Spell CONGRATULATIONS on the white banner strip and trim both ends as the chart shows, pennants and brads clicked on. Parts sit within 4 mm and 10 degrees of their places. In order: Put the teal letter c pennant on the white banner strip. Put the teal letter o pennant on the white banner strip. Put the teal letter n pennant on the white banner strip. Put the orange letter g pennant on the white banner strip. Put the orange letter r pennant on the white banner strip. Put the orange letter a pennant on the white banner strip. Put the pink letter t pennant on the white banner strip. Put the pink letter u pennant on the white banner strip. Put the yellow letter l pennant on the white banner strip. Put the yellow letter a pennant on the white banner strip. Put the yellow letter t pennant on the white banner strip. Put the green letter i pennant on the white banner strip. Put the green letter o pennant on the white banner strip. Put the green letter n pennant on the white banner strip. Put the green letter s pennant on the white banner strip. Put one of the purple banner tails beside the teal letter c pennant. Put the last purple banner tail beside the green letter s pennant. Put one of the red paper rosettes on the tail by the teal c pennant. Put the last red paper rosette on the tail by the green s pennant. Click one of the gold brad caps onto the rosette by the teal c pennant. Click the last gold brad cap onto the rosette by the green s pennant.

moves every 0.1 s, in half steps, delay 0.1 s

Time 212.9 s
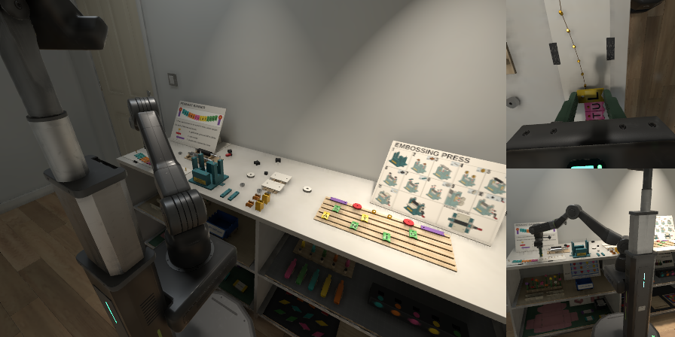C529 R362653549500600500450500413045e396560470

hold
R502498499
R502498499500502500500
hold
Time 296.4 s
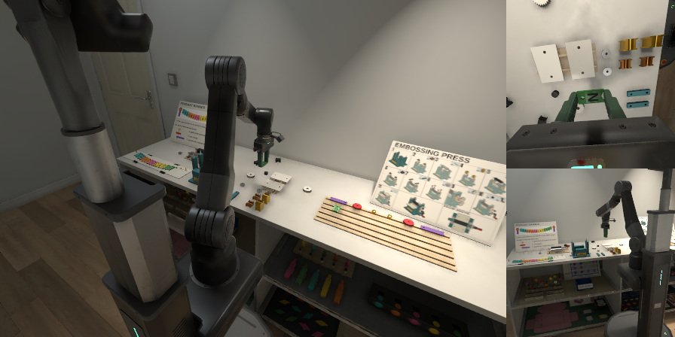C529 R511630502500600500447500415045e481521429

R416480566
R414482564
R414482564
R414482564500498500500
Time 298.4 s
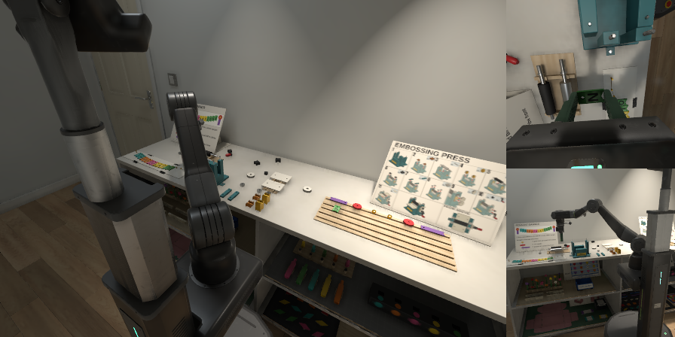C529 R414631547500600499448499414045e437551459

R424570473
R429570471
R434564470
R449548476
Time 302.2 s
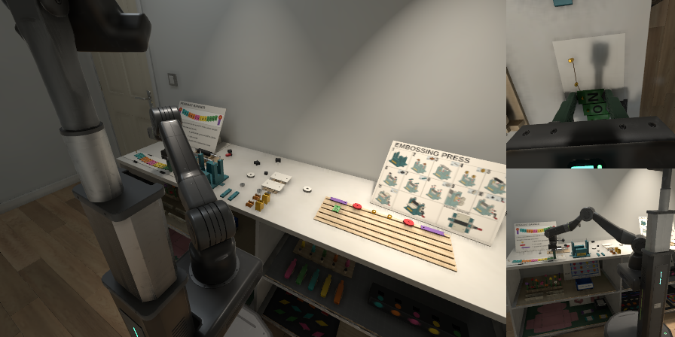C529 R389662539500600500448500414057e420565460

R501496498
R505482497
R510462494
R524436488
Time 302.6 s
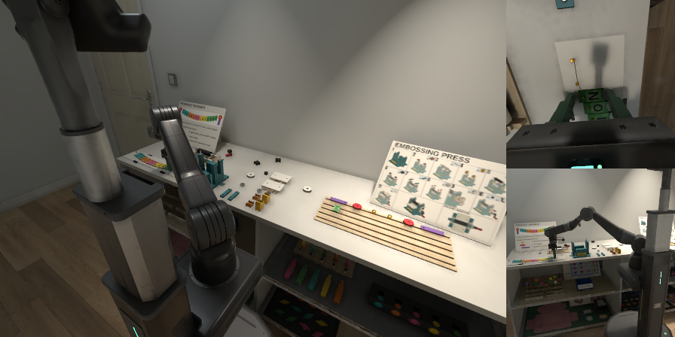C529 R389659539500600500449500414057e421564460

R538418481
R552412477
R559412474
R563412473
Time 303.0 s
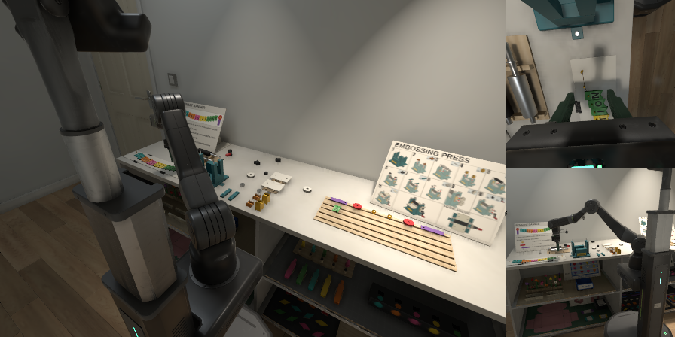C529 R398642535500600500449500414057e427552454

R564414472
R571422467
R578432465
R589448462
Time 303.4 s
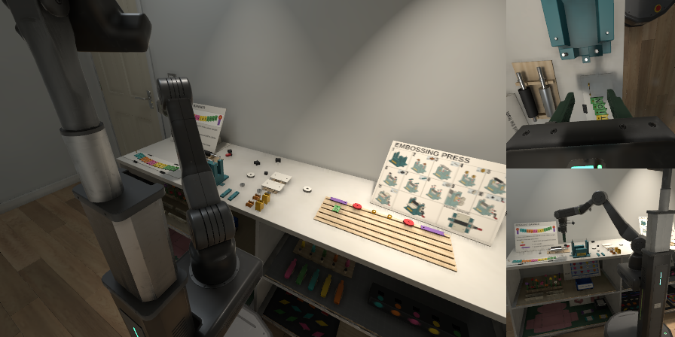C529 R413625529500600500449500414057e437538445

R594464459501502498500
R599480456
R601492457
R601496457
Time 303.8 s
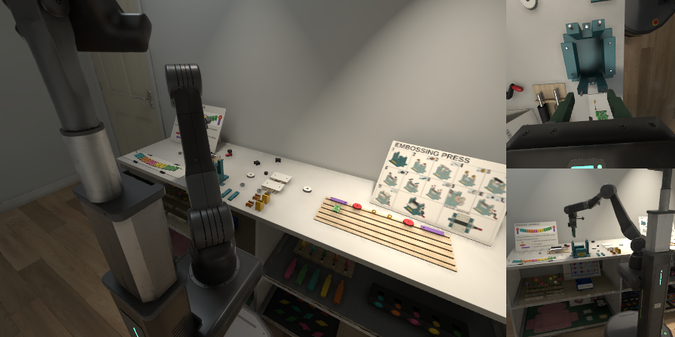C529 R434618520500600500448500415057e449527435

R601498457
R601498455500502500500
R601500455
R601502457
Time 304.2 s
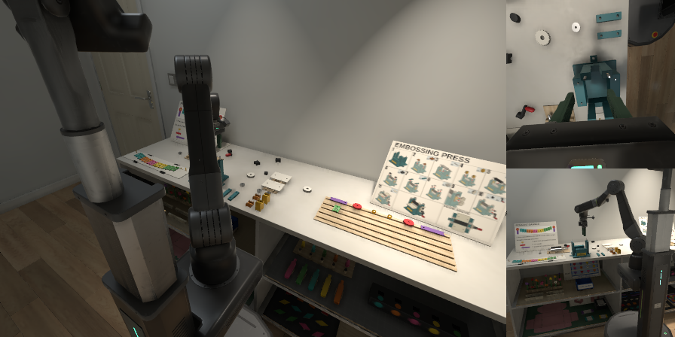C529 R456618511500600500447500415057e459521427

R601506457
R601510457
R601514455498502499500
R599518456
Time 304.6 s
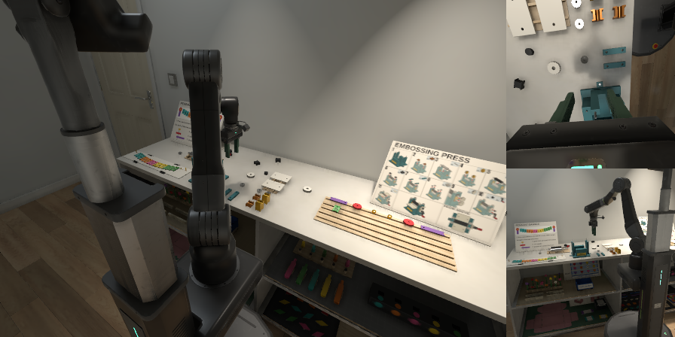C529 R478620501500600500447500415057e467517421

R599520456501502498500
R598520458
R598520458
R598522458
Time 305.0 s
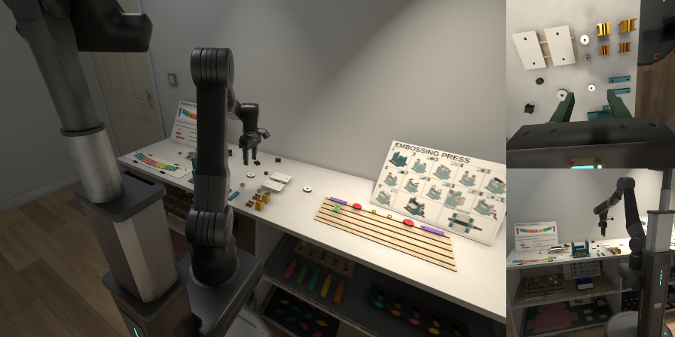C529 R500625492500600500446500416057e475516418

R599522456498502499500
R599522456
R598522458
R598522458501500498500
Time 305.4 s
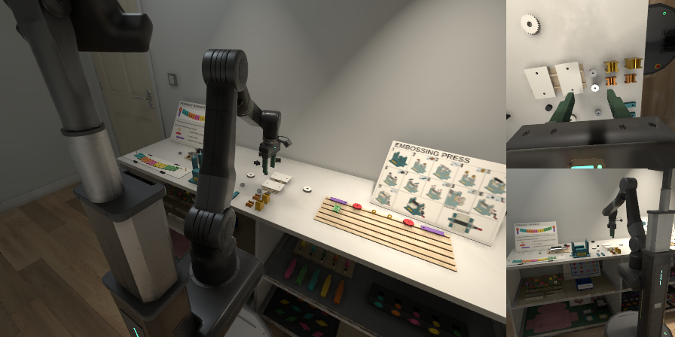C529 R522630483499600500445499416057e483517418

R598522458501502498500
R597522456
R598522458
R598520458
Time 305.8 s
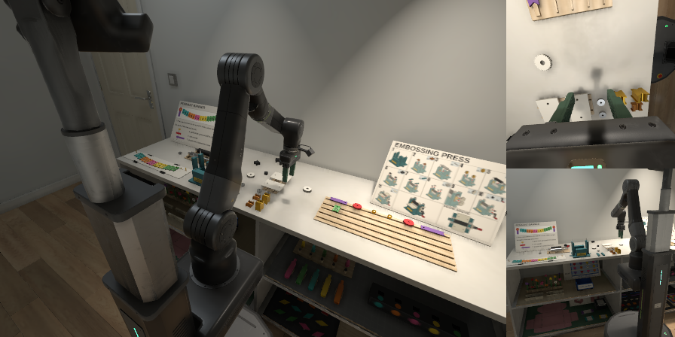C529 R543635474499600500445500417057e492519420

R598522458
R596522458
R596526458
R596528459
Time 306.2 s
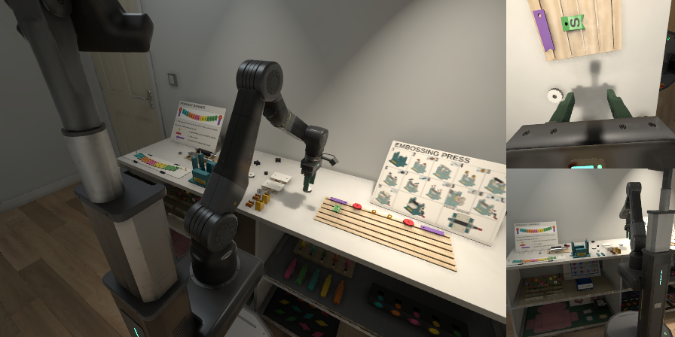C529 R565640465499600500445500417057e505523422

R594530459
R589532462
R580532464
R561526473
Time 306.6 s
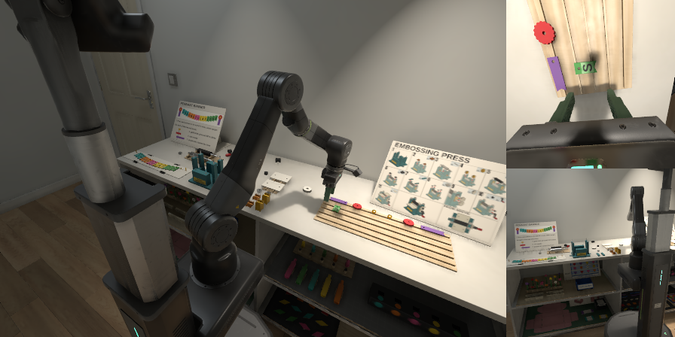C529 R585647457499600500445500417057e519530423

R541518480
R519508491
hold
R498498499
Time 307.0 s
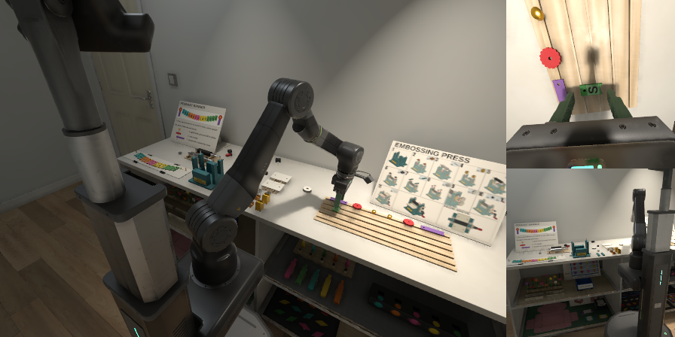C529 R593651453500600500445500417057e527535423

hold
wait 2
R496498501
R494498500
R496498501
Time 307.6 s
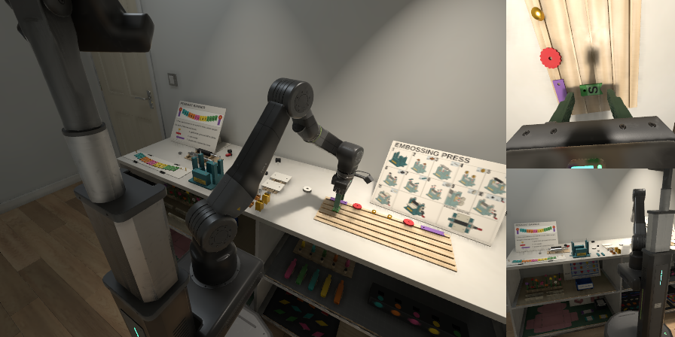C529 R593651453500600500445500417057e527535423

hold
hold
hold
R496516499
R495532497500498500500
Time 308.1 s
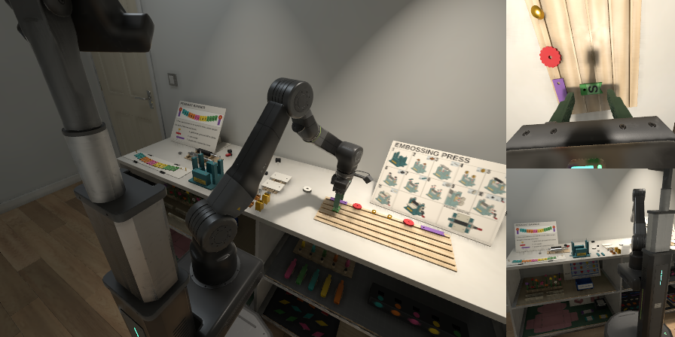C529 R593651453500600500445500417057e527535423

R497536497
R498530499
R498518499
hold
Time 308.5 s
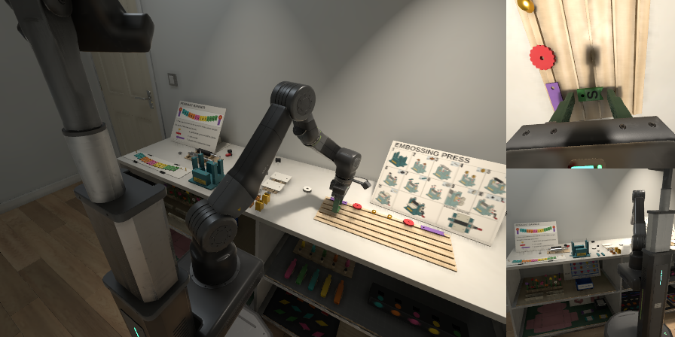C529 R593658453500600500445500416057e529538425

hold
R498498499500500500460
R498498499500500500460
R498498499501500498460
hold
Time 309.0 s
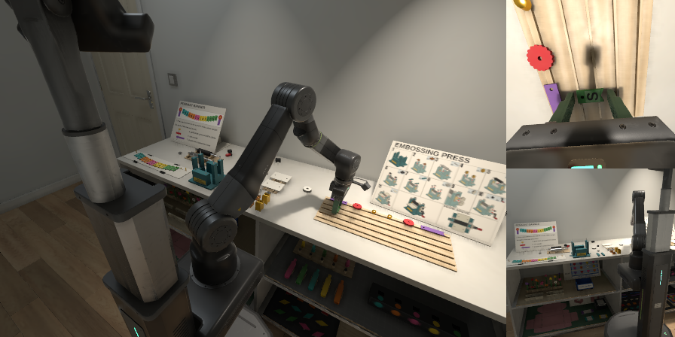C529 R593659453500600500445500416057e530538425

R498498499500500500460
R498498499500500500490
R498496499500500500490
R498484499500500500490
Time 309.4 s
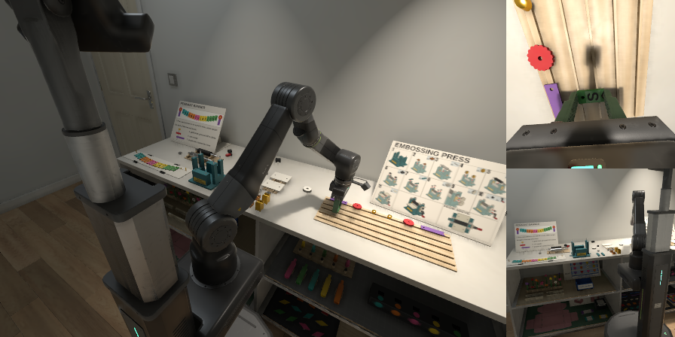C529 R593659453500600500445500416045e530538425

R498470499
R498464499
R498466499
R498480499
